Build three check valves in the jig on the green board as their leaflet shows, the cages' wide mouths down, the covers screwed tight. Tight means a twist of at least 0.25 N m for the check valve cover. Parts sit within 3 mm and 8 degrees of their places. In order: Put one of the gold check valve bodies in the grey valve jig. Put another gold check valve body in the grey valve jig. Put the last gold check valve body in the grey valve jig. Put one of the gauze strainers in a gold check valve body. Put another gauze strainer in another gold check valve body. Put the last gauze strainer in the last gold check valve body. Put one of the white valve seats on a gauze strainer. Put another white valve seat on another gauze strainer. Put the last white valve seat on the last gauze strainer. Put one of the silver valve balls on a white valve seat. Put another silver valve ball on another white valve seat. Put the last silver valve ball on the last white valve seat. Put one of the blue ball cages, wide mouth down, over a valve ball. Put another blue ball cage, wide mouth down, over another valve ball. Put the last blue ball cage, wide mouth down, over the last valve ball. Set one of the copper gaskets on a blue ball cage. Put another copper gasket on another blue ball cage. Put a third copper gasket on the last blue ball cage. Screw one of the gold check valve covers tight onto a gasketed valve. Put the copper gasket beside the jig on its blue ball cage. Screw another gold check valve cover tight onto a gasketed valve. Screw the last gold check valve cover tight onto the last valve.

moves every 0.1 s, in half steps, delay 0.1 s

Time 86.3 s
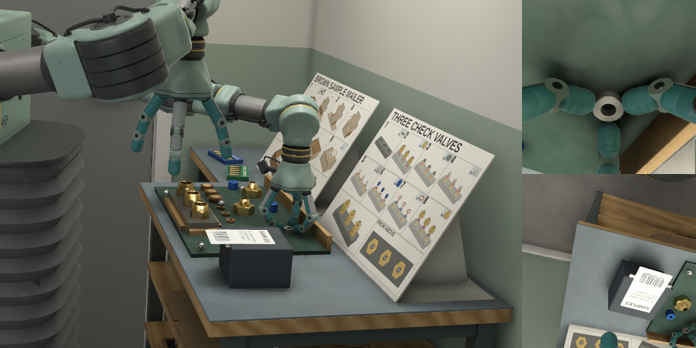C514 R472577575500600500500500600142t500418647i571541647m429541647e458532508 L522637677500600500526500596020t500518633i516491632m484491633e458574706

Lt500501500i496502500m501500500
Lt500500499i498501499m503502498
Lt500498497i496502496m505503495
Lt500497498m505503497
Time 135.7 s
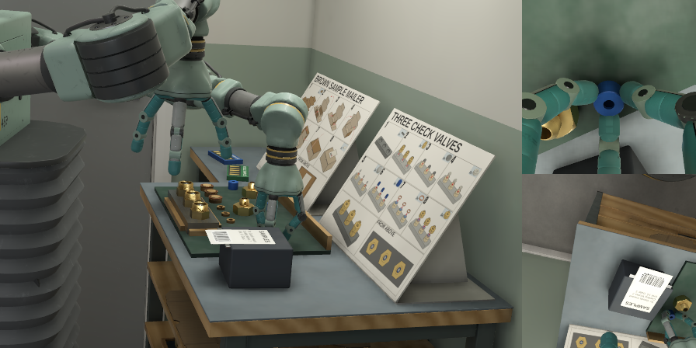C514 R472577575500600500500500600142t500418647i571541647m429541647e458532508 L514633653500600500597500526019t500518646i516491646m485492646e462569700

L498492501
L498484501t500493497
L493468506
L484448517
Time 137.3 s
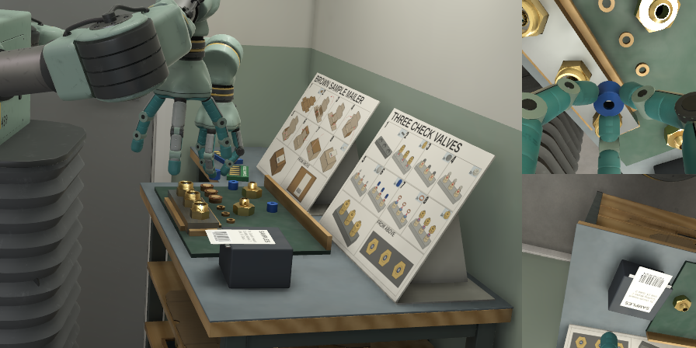C514 R472577575500600500500500600142t500418647i571541647m429541647e458532508 L478612696501600500597499526019t500518646i515491646m485492646e424556743

L413508597
L434522575
L457528547m511506495
L477528523
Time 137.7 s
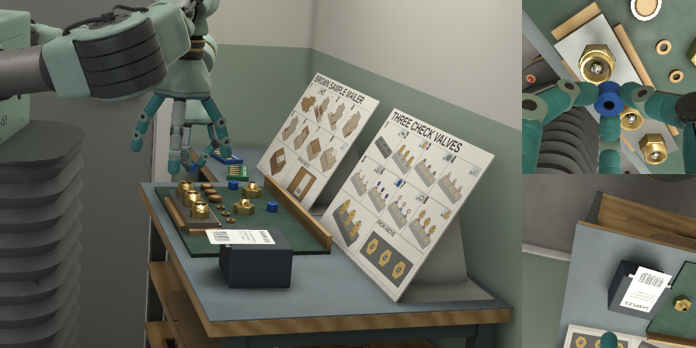C514 R472576576500600500500500600142t500418647i571541647m429541647e458532508 L466614710500600500597500526019t500518646i515491646m485492646e408555750

L490520509
L496510501
L498502499502500499500
hold
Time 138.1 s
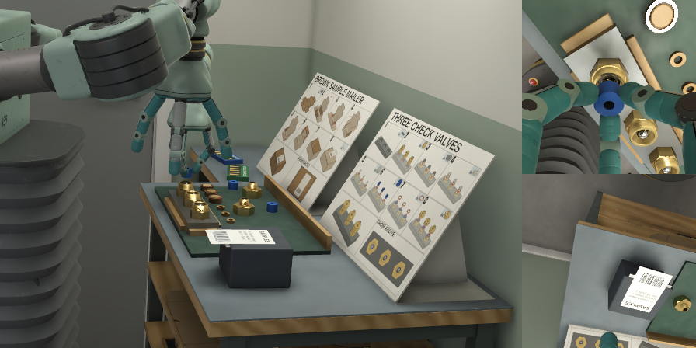C514 R472577575500600500500500600142t500418647i571541647m429541647e458532508 L465617711500600500597500526019t500518646i515491646m485492647e406556750

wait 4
L499496496
hold
hold
L499498496
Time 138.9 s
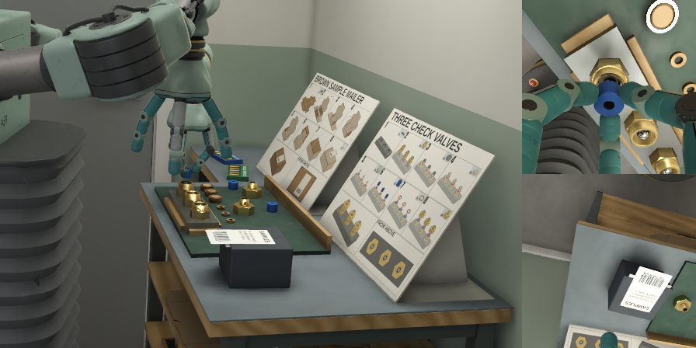C514 R472577575500600500500500600142t500418647i571541647m429541647e458532508 L465617711500600500597500526019t500518646i515491646m485492647e406556750

L498502494
L498506492
L498510494
L499510496
L498510499i491506495m511505495
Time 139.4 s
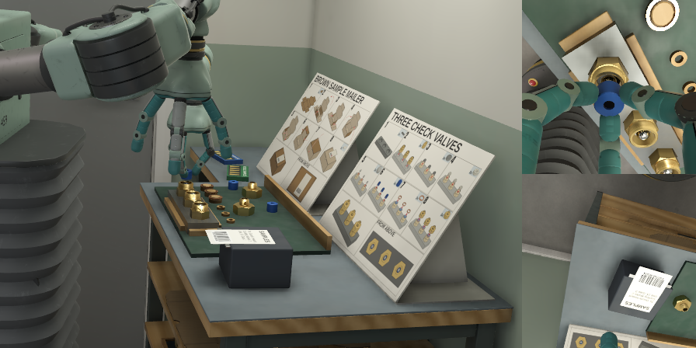C514 R472577575500600500500500600142t500418647i571541647m429541647e458532508 L465618710500600500597500526019t500518646i515491646m485492647e407557750

L498508499
L498510499
L498510499
L498510499
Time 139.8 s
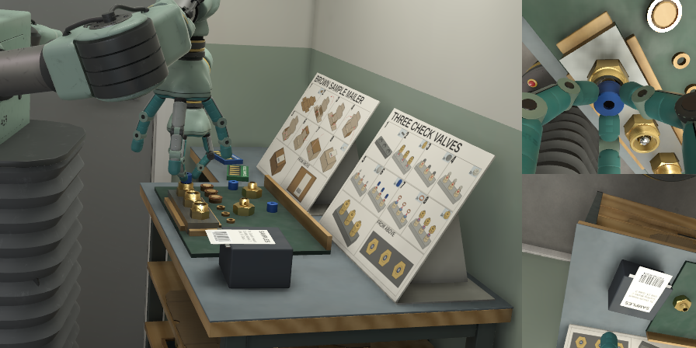C514 R472577576500600500500500600142t500418647i571541647m429541647e458532508 L465620711500600500597500526019t500518646i516491646m485492647e407557750

L499508498
hold
Li489505495
hold
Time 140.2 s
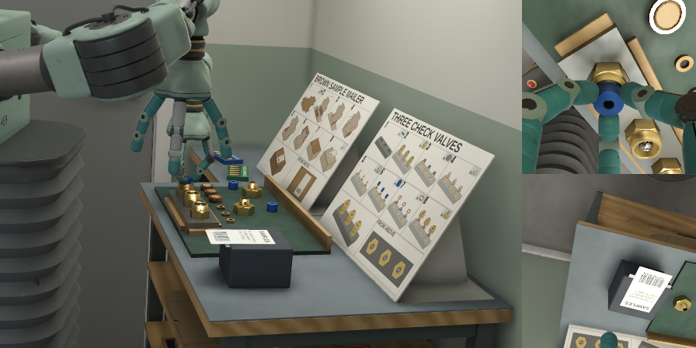C514 R472577576500600500500500600142t500418647i571541647m429541647e458532508 L465622711500600500597500526019t500518646i516491646m486492646e407558750

hold
Lt500496499i494502498m505503498
Lt500501500i500501500m501500500
Lt500502500i501499500m499499500
L497496497t500503500i502499500m498499500
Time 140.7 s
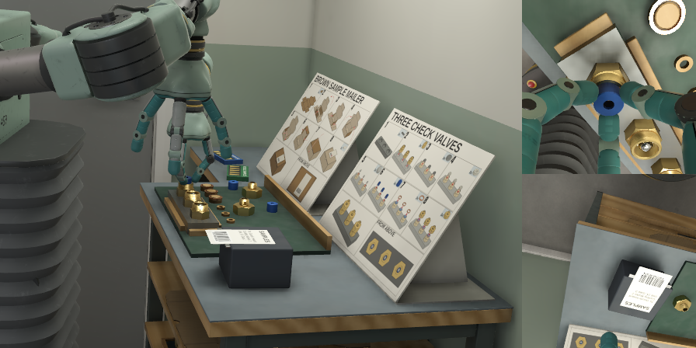C514 R472577575500600500500500600142t500418647i571541647m429541647e458532508 L465622711500600500597500526021t500519646i517491646m485491647e407558750

L498484499t500503500i503498500m497498500
L499472502
L512462520m496498500
L524458541t500501500i501499500
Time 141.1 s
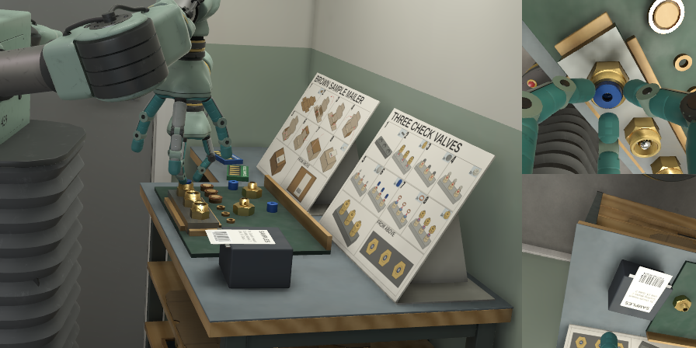C514 R472577576500600500500500600142t500418647i571541647m429541647e458532508 L465620711500600500597500526028t500522646i520489647m482489647e407557750

L545464570t500501500
L560474593
L568486609
L573496617t500501500
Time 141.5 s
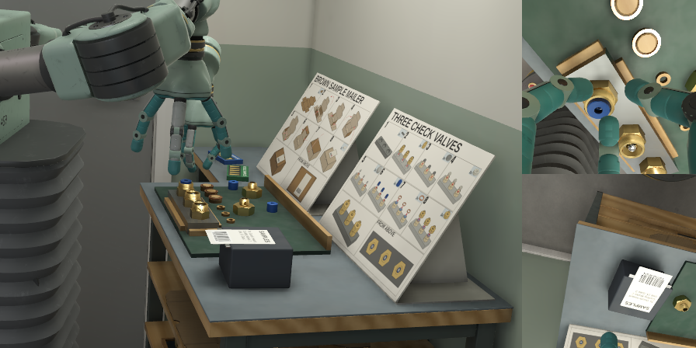C514 R472577575500600500500500600142t500418647i571541647m429541647e458532508 L472615722500600500597500526031t500523646i520489647m480488647e408555750

L573506619
L573514617
L566526608
L558536594
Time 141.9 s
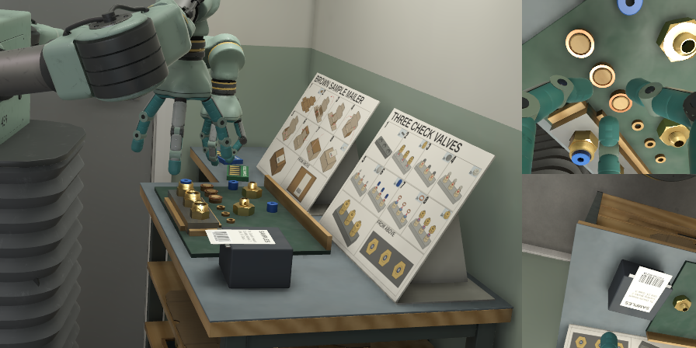C514 R472577576500600500500500600142t500418647i571541647m429541647e458532508 L484617740500600500597501526031t500524646i520489647m480488647e415556747

L539542566
L521542538
L508530514
hold
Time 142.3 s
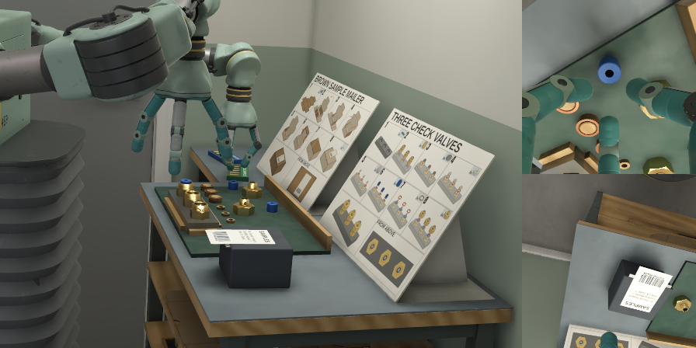C514 R472577576500600500500500600142t500418647i571541647m429541647e458532508 L490623751500600500597500526031t500524646i521489647m480488647e420559745

hold
L498498499
hold
hold
L498512499
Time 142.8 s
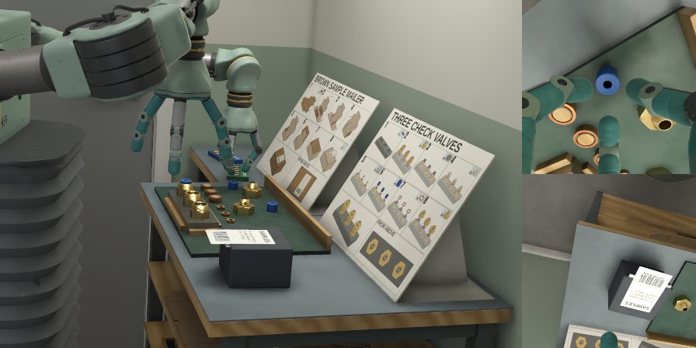C514 R472577575500600500500500600142t500418647i571541647m429541647e458532508 L491625751500600500597500526031t500524646i521489647m480488647e420559745

L498526499
L498538499
L498538499
L498530499
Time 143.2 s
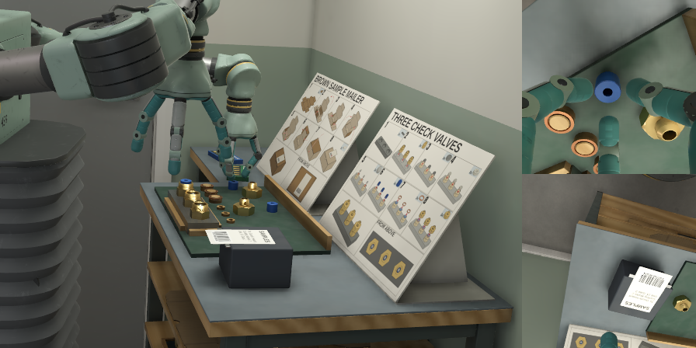C514 R472577575500600500500500600142t500418647i571541647m429541647e458532508 L491630751500600500597500526031t500524646i521489647m480488647e421561744

L497522497
L497512497
hold
hold
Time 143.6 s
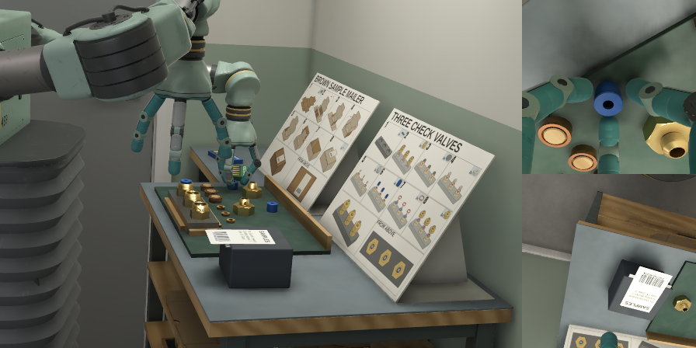C514 R472577576500600500500500600142t500418647i571541647m429541647e458532508 L491633751500600500597500526031t500524646i521489647m480488647e421563744

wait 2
Lt500496500i496502500m505503499
hold
Lt500496500i496502500m505503500
Lt500496500i496502500m504502500
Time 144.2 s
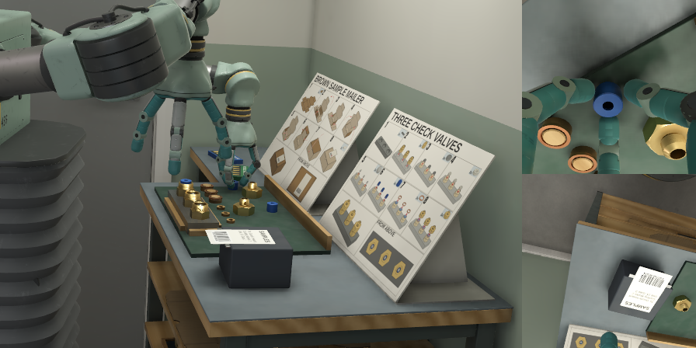C514 R472577575500600500500500600142t500418647i571541647m429541647e458532508 L491633751500600500597500526024t500521646i518490647m483490646e421563744

Lt500496500i496502500m504502500
Lt500499500i498501499m502501499
Lt500497498i494503497m506503497
Lt500494497i490506495m510506495
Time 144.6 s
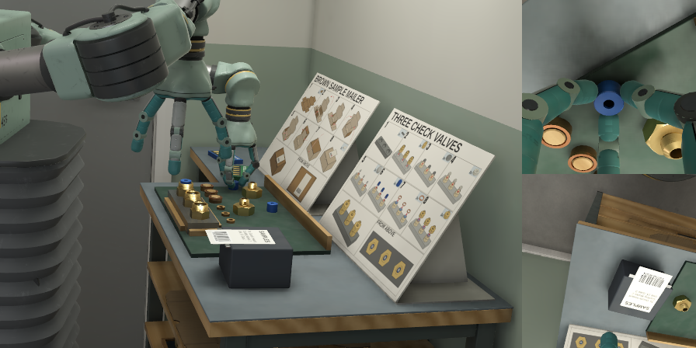C514 R472577575500600500500500600142t500418647i571541647m429541647e458532508 L491633751500600500597500526021t500519647i516491647m485491647e421563744

Lt500492496i489506494m511507494
hold
L498492499m510505495
L498484499
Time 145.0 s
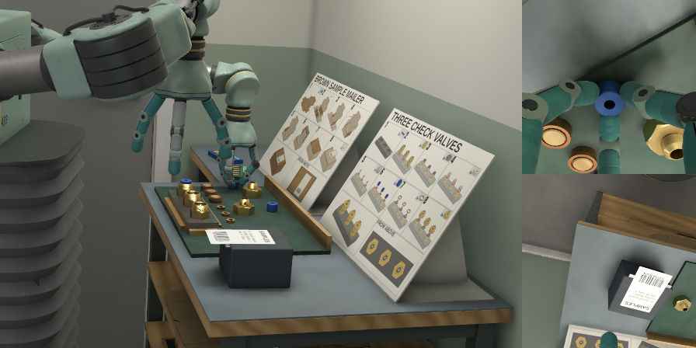C514 R472577576500600500500500600142t500418647i571541647m429541647e458532508 L491633751500600500597500526019t500519646i515491646m486492646e421563744

L496466493
L493448481
L484432457
L473422427
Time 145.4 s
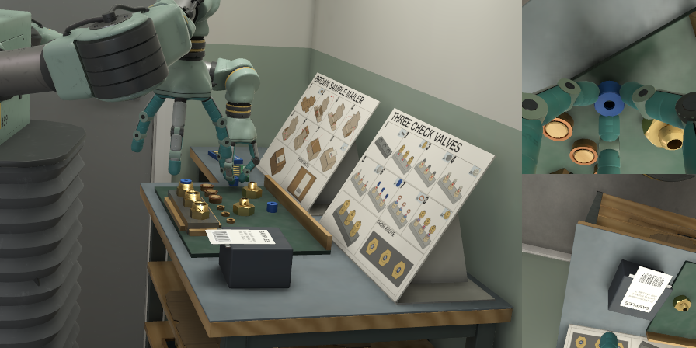C514 R472577576500600500500500600142t500418647i571541647m429541647e458532508 L490628750500600500597500526019t500518646i515491646m486492646e419560745

L463424398
L455432378
L452442366
L450452360498500501500
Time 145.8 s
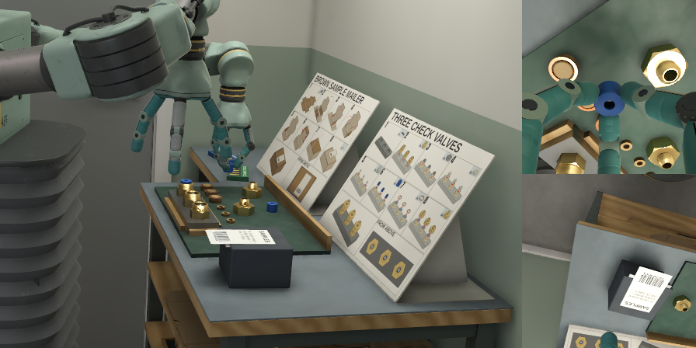C514 R472577575500600500500500600142t500418647i571541647m429541647e458532508 L485618735501600501597499526019t500518646i515491646m486492646e415557747

L449462357
L448472355
L448482355e532498487
L449492358
